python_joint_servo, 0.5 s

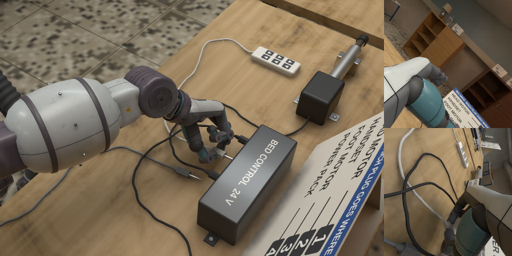R joints 130 26 -94 98 73 -46 -24, 819 123 35, 57 -5 -82, -3 100 -8, 3, tips 23 42 133, 27 74 136, 9 56 78. L joints 78 70 9 143 56 -84 127, 588 317 420, 76 -61 -22, -63 -77 -2, 119, tips 21 13 152, 30 -130 154, 6 -130 154. Torso joints 276. Camera 1165 -461 871, -39 54 -74, 79 62 3
right.servo_j([2.266, 0.455, -1.636, 1.716, 1.275, -0.796, -0.423])
right.gripper.move(0.003)
right.move_thumb(0.023, 0.042, 0.133)
right.move_index(0.027, 0.074, 0.136)
right.move_middle(0.009, 0.056, 0.078)
left.servo_j([1.353, 1.227, 0.161, 2.502, 0.986, -1.458, 2.224])
left.gripper.move(0.119)
left.move_thumb(0.021, 0.013, 0.152)
left.move_index(0.030, -0.130, 0.154)
left.move_middle(0.006, -0.130, 0.154)
torso.move(0.276)

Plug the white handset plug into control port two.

right.servo_j([2.264, 0.444, -1.632, 1.686, 1.292, -0.798, -0.445])
right.gripper.move(0.000)
right.move_thumb(0.025, 0.054, 0.128)
right.move_index(0.029, 0.062, 0.130)
left.servo_j([1.352, 1.226, 0.162, 2.502, 0.986, -1.458, 2.224])
